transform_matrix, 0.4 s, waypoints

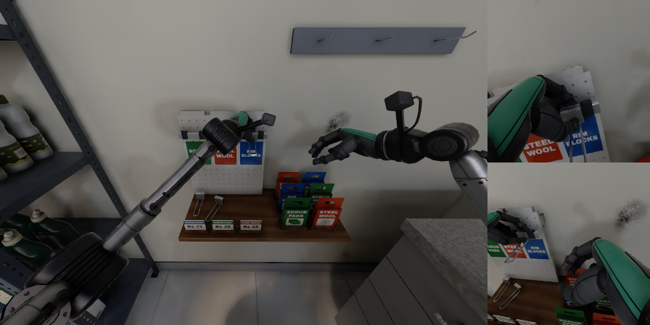R 555 -192 292, 20 69 -69, 98 -15 14, 20, tips 15 29 124, 24 64 125, 7 64 125, -10 40 66, -21 39 60. L 691 -25 292, 56 -38 -74, -82 -14 -55, 14, tips 16 -33 124, 25 -64 127, 6 -61 125, -10 -42 56, -22 -42 51. Base. Head 0 22. Camera 174 0 516, 84 0 -54, 0 -100 0
right matrix: 0.007 0.980 0.199 0.555 0.708 -0.146 0.691 -0.192 0.707 0.136 -0.694 0.292; gripper: 0.020; thumb: 0.015 0.029 0.124; index: 0.024 0.064 0.125; middle: 0.007 0.064 0.125; ring: -0.010 0.040 0.066; little: -0.021 0.039 0.060
left matrix: -0.104 -0.824 0.557 0.691 -0.914 -0.142 -0.381 -0.025 0.393 -0.548 -0.739 0.292; gripper: 0.014; thumb: 0.016 -0.033 0.124; index: 0.025 -0.064 0.127; middle: 0.006 -0.061 0.125; ring: -0.010 -0.042 0.056; little: -0.022 -0.042 0.051
base: 0.000 0.000 0.000
head: 0.001 0.386

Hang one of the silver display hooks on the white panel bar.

right matrix: 0.008 0.980 0.198 0.556 0.708 -0.146 0.692 -0.192 0.707 0.135 -0.695 0.291; index: 0.024 0.065 0.125; middle: 0.006 0.064 0.125; ring: -0.010 0.041 0.066
left matrix: -0.096 -0.828 0.552 0.671 -0.915 -0.145 -0.377 -0.013 0.392 -0.541 -0.744 0.325; gripper: 0.018; thumb: 0.016 -0.031 0.124; index: 0.025 -0.063 0.127; middle: 0.006 -0.063 0.126; ring: -0.009 -0.041 0.057; little: -0.021 -0.041 0.052
base: 0.000 0.000 -0.001
